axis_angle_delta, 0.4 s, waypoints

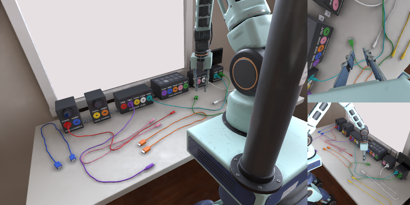R 459 -199 875, 8 -9 -99, -73 -68 1, 34. Base. Camera -208 390 1303, 79 -36 -50, -46 -88 -10

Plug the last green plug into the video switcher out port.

position: 4.8 -0.9 -2.7; rotation: -0.70 -0.70 -0.14 8.2
base: 0.0 0.0 0.0
